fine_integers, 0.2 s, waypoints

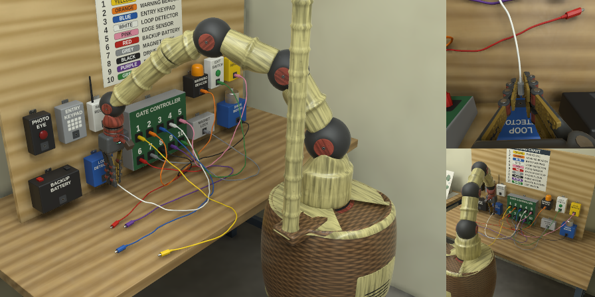R 628 379 838, 9 2 -100, -22 98 0, 12. Base. Camera -887 1087 1733, 71 -55 -43, -61 -79 0
62785,37885,83817,-3348,30316,183,1214,0,0,0

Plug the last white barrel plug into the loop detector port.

63823,37911,83479,-3369,30228,177,32,-46,38,-1
